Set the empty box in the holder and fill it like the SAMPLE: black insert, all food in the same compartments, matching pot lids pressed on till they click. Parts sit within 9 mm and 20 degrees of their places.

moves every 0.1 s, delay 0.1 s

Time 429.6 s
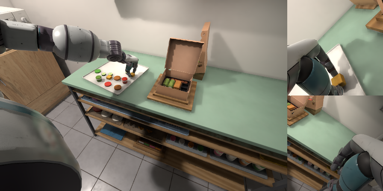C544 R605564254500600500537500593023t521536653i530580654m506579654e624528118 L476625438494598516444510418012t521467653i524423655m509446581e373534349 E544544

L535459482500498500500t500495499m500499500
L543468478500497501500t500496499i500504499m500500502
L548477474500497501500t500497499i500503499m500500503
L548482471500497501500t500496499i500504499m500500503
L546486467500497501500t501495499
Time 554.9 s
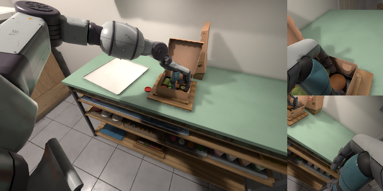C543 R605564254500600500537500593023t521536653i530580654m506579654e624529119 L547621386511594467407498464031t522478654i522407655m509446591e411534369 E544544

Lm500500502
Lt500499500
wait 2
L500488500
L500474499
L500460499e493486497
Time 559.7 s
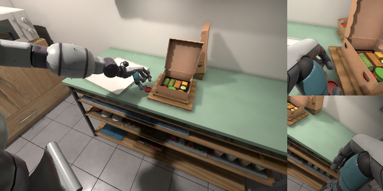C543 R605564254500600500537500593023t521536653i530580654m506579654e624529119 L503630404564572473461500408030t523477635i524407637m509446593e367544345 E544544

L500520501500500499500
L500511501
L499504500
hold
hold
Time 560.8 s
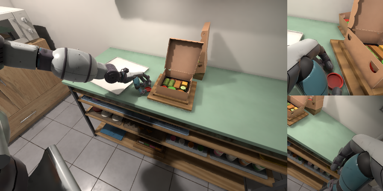C543 R605564254500600500537500593023t521536653i530580654m506579654e624529119 L503636404564572473461501408030t523477635i524407637m509446593e369544347 E544544

L500502500
L500502500
L500502500
L500503500
L500503500
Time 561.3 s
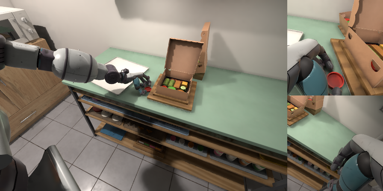C543 R605564254500600500537500593023t521536653i530580654m506579654e624529119 L503637404564572473461501408030t523477635i524407637m509446593e370544347 E544544

L500500500i500499500
hold
hold
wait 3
L500501500t501498498i501502498
Lt501496498i501505499
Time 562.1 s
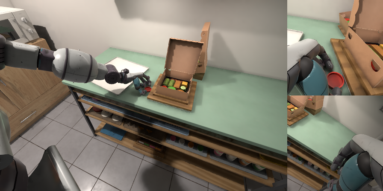C543 R605564254500600500537500593023t521536653i530580654m506579654e624529119 L503637404564572473461501408030t523477635i524406637m509446593e370544347 E544544

L500501500
L500501500t500497500i500505500
Lt500497500i500505500
Lt500496500i501505500
Lt500500499i500501499
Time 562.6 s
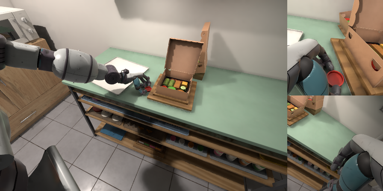C543 R605564254500600500537500593023t521536653i530580654m506579654e624529119 L503638404564572473461501408022t524472634i525413636m509446593e370544347 E544544

Lt500498499i500502499m500500498
Lt500497498i500503498m500501496
L500499500
L500496500t500496499i501505499m500500496
L499493500m500500496
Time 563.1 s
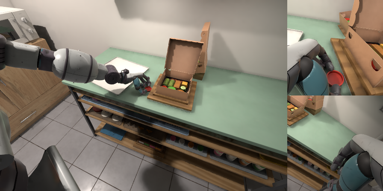C543 R605564254500600500537500593023t521536653i530580654m506579654e624529119 L503637404564572473461501408021t524471633i525413635m509446589e370544347 E544544

L498492500m500500496
L496491501502502503500m500500496
L495491503504505508500
L493492504506509513500m500500496
L491494504508512516500
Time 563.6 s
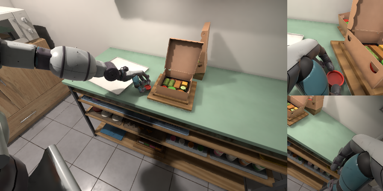C543 R605564254500600500537500593023t521536653i530580654m506579654e624529119 L501633405558577473457501410021t524471634i525414635m509446583e368544345 E544544

L490494505510514518500m500499497
L490494505512514518500
L492494503513514518500
L493496501513514517500m500499499
L496496500514514516500
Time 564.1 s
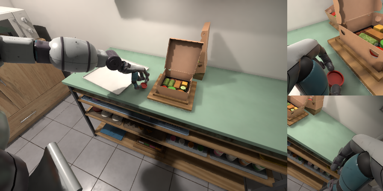C543 R605564254500600500537500593023t521536653i530580654m506579654e624529119 L494632408526595481437501422022t524471634i525414635m509445580e369543346 E544544

L498498498515514516500
L499498497516514515500
L499499496517513514500
L498500496517513514500
L499500496518514513500
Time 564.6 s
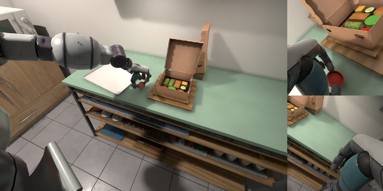C543 R605564254500600500537500593023t521536653i530580654m506579654e624529119 L492631408498600505420502440022t524471634i525414635m509444579e371542348 E544544

L499500496518514512500
L498500495519514511500
L497500495519514509500
L496501495520513508500
L496502495520513507500
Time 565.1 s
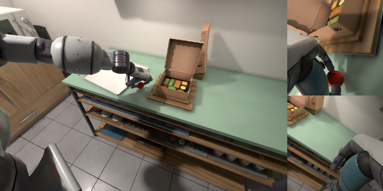C543 R605564254500600500537500593023t521536653i530580654m506579654e624529119 L490630407485591539407501462022t524471634i525414635m509444579e369543347 E544544

L496502496520514507500
L495502497521514506500
L494502497521513505500
L494502496522513503500
L494502497522514502500
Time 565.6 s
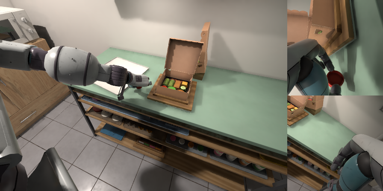C543 R605564254500600500537500593023t521536653i530580654m506579654e624529119 L488630407489569572401500485022t524471634i525414635m509444579e365544343 E544544

L494503497522514501500
L494503499522514500500
L494503499521513499500
L494503499519512499500
L496503500516510498500
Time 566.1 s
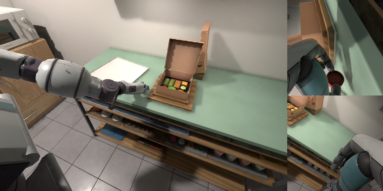C543 R605564254500600500537500593023t521536653i530580654m506579654e624529119 L486630406509538592400501509022t524471634i525414635m509444579e361545339 E544544

L497506500512508498500
L499506500507505499500
hold
hold
hold
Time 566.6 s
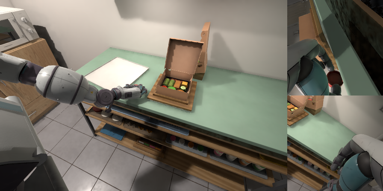C543 R605564254500600500537500593023t521536653i530580654m506579654e624529119 L486631406518524595402500519022t524471634i525414635m509444579e361545339 E544544

L500500500
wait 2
L500501500
L500502500
L500503500
L500500500
hold
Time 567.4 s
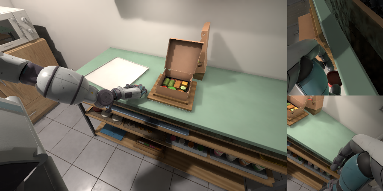C543 R605564254500600500537500593023t521536653i530580654m506579654e624529119 L486632406518524595402500519022t523471634i525414635m509444579e362545340 E544544

L500499501
hold
hold
hold
Lt501498499i500503499
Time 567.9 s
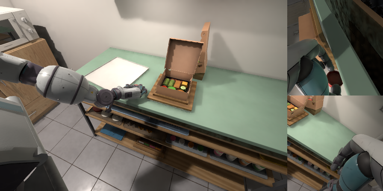C543 R605564254500600500537500593023t521536653i530580654m506579654e624529119 L486631406518525595402500519022t524471634i525414635m509444579e362545340 E544544

Lt500499500i500501500
Lt500501500i500499500
hold
Lt500502500i500499500
Li500499500
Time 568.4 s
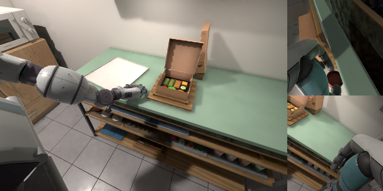C543 R605564254500600500537500593023t521536653i530580654m506579654e624529119 L486631406518525595402500519024t524473634i525412636m509444579e362545340 E544544

Lt500505501i500495500
Lt496507507i498492505m500501506
Lt497505505m500500507
Lt498502503m500500507
Lm500500507
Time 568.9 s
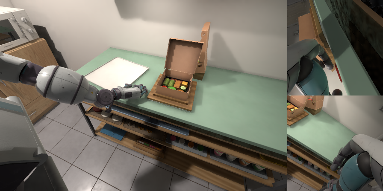C543 R605564254500600500537500593023t521536653i530580654m506579654e624529119 L486631406518525595402500519035t521480639i523404641m509445586e362545340 E544544

Lm500501506
L500495500t501500500m500501505
L500485500497500500500t502500500
L500481500492499501500m500500501
L499485500485499503500
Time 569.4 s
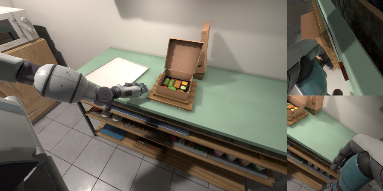C543 R605564254500600500537500593023t521536653i530580654m506579654e624529118 L486627406518529594402501518034t523479639i523404641m509446593e359544337 E544544

L500492500481498503500
Re499500500 L500495501480498503500e496491496
L501497500482499503500e499491500
L501498500483499502500
L501497501484499502500t500498497i500502497
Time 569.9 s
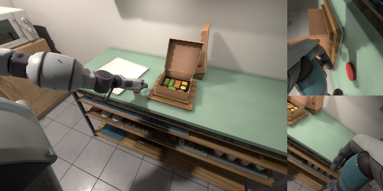C543 R605564254500600500537500593023t521536653i530580654m506579654e624529119 L485626406513557581401500515034t523479639i523404641m509446593e357541334 E544544

Re499500500 L500498501484498502500t500498500i500502500e504490505
L500498501484498502500t500496499i501504499m500500497
L501499501484498502500t500500499i500500499m500499500
L501498501484499501500t500499500i500502499m500500499
Re499500500 L501498501484499501500t500497500i500503499m500500496e506496506
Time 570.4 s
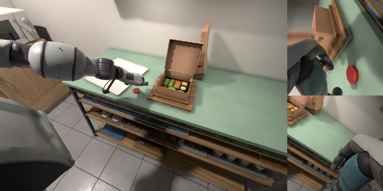C543 R605565254500600500537500593023t521536653i530580654m506579654e624529119 L485626406509576564401501512030t523477637i524407639m509445592e359538337 E544544

L500498501484499501500t500500498i500500498m500500501
L501499501483499502500t500501499i500499500m500500502
L501497503481498502500t500499499i500501500m500500499
L501498503476498502500t501501498i500499499m500500501
L501498503473498502500m500500502
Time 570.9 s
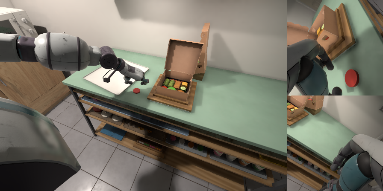C543 R605565254500600500537500593023t521536653i530580654m506579654e624529119 L485626406504593537400501509028t524475636i524409637m509446590e363540341 E544544

L501497503473498501500t500502499
L501497503476498501500i500499500
L501499503482499501500
L500500502488499501500e509511507
L500500500
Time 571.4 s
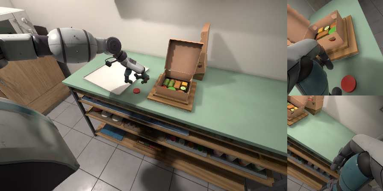C543 R605565254500600500537500593023t521536653i530580654m506579654e624529118 L485625406503600502400502505031t524477635i524407637m509446593e369545346 E544544

hold
hold
hold
L499508498
L499515496
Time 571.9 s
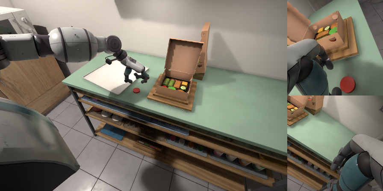C543 R605564254500600500537500593023t521536653i530580654m506579654e624529119 L485625406502600501400502505031t524477635i524407637m509446593e369546347 E544544

L498522493499500500500
L498524493
L498522495
L499516498
L500508500
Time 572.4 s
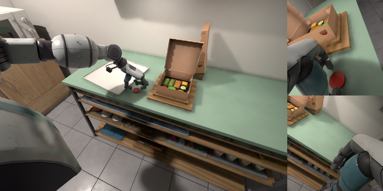C543 R605564254500600500537500593023t521536653i530580654m506579654e624529119 L484636403502600500400502505031t524477635i524407637m509446593e370547347 E544544

hold
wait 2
L500501500
L500502500
L500503500
L500503500
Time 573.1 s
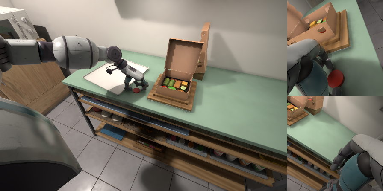C543 R605564254500600500537500593023t521536653i530580654m506579654e624529119 L484637403502600500400502505031t524477635i524407637m509446593e370548347 E544544

L500503500
L500500500
hold
hold
hold
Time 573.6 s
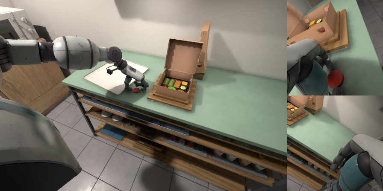C543 R605564254500600500537500593023t521536653i530580654m506579654e624529119 L484637403502600500400502505031t524477635i524407637m509446593e370548347 E544544

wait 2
L500501501t500497498i500502498
L500502500t501495498i501505498
L500502500
Li500505500
Lt500496500i501504500
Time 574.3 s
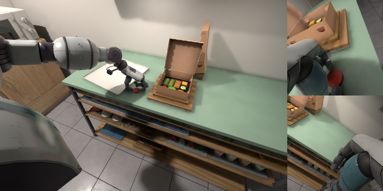C543 R605564254500600500537500593023t521536653i530580654m506579654e624529119 L484638403502600500400502505024t524473633i525412635m509446593e370548347 E544544

Lt500500501i500500501
Lt500499500i500501500m500500499
Lt500498499i500503499m500501496
hold
L500501500t500496499i500504499m500500496
L500502500m500500496
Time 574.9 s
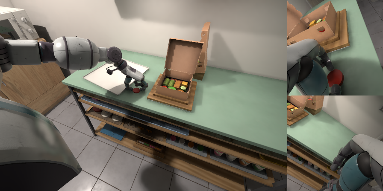C543 R605564254500600500537500593023t521536653i530580654m506579654e624529119 L484638403502600500400502505021t524472633i525413635m509446589e370548347 E544544

L500500500m500500496
L500497500m500500496
L500494500
L500491500m500499498
L500485500t501496499i501505498m500499498
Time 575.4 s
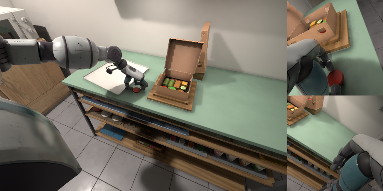C543 R605564254500600500537500593023t521536653i530580654m506579654e624529119 L484636403502600500400502505021t524471633i525413635m509446583e370547347 E544544

L501476500m500499497
L507466498
L516457496500501501500t500496499i501505499m500499497
L528456494
L541462491499502500500
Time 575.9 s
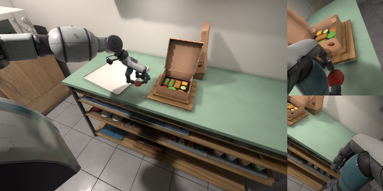C543 R605564254500600500537500593023t521536653i530580654m506579654e624529119 L490618402501600500400501505022t525471633i525414635m509444579e370546347 E544544

L550472489499502500500
L554479489500502500500
L556485488500502500500e538517523
L557491488500502500500e542516523
L556497488500502500500
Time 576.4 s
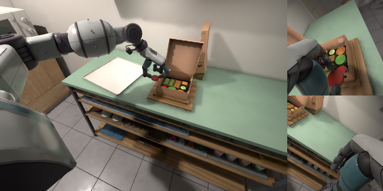C543 R605564254500600500537500593023t521536653i530580654m506579654e624529119 L517608396501600499400502509022t525471633i525414636m509444579e388555358 E544544

L552503489500502500500
L543506490
L532506493501501499500
L519505496
hold
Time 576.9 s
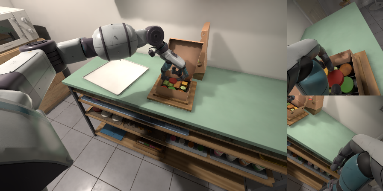C543 R605564254500600500537500593023t521536653i530580654m506579654e624529119 L537610392501600499401502511022t525471633i525414636m509444579e404562365 E544544

L501501499
hold
hold
L497506499
L494513498
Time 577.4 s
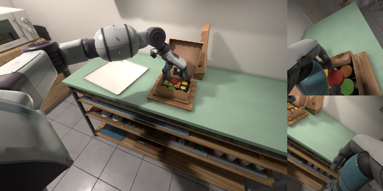C543 R605564254500600500537500593023t521536653i530580654m506579654e624529119 L537611392502600500401502511022t525471633i525414636m509444579e403562364 E544544

L493521498500499500500
L495523498
L497521499e498501499
L499515500
L500508501
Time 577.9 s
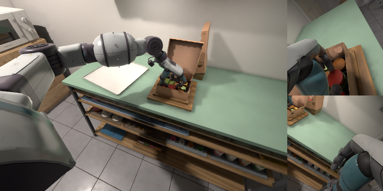C543 R605564254500600500537500593023t521536653i530580654m506579654e624529119 L535621391502600499401502510022t525471633i525414636m509444579e401563363 E544544

hold
hold
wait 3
L500501500
L500502500
L500503500
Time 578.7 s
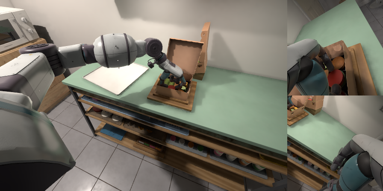C543 R605564254500600500537500593023t521536653i530580654m506579654e624529119 L535622391502600500401502510022t525471633i525414636m509444579e401564363 E544544

L500503500
L500500500
hold
hold
hold
hold
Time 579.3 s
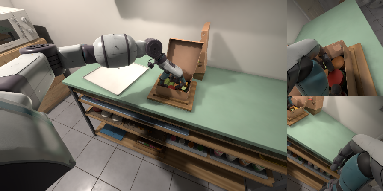C543 R605564254500600500537500593023t521536653i530580654m506579654e624529119 L535622391502600500401502510022t525471633i525414635m509444579e401564363 E544544

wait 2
Lt500498499i500502499
Lt500501500i500499500
hold
Li500499500
Lt500502500i500498500
Lt500502500i500498500
Lt500505501i499495500m500501505
Lm500500507
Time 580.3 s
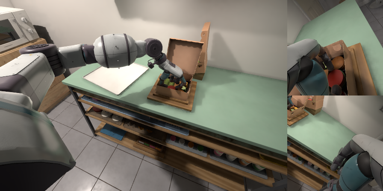C543 R605564254500600500537500593023t521536653i530580654m506579654e624529119 L535622391502600500401502510026t524474633i525411635m509444579e401564363 E544544

Lm500500507
Lm500500507
Lm500501506
L500499500m500501505
hold
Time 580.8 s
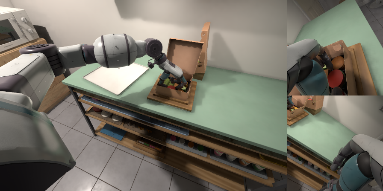C543 R605564254500600500537500593023t521536653i530580654m506579654e624529119 L535622391502600500401502510030t525477634i524407635m509445591e401564363 E544544

hold
Lm500500501
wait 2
L500489500
L501478500
L503466500
L506464499
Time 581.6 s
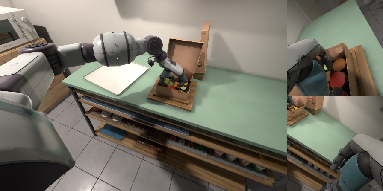C543 R605564254500600500537500593023t521536653i530580654m506579654e624529119 L535616391502600500401502510030t525477634i524407635m509446593e401562364 E544544

L509468499
L510479499
L507490500
hold
hold
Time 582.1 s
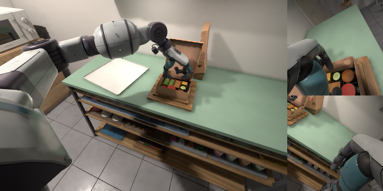C543 R605564254500600500537500593023t521536653i530580654m506579654e624529119 L539605391502600500401502510030t525477634i524407635m509446593e405561365 E544544

hold
Lt504497501i500496502m500500501
Lt533480503i500477508m499501518
Lt556455494i502444502m497464555
Lt556433476i506435490m497399552
Lt525425460i510444476m499376513
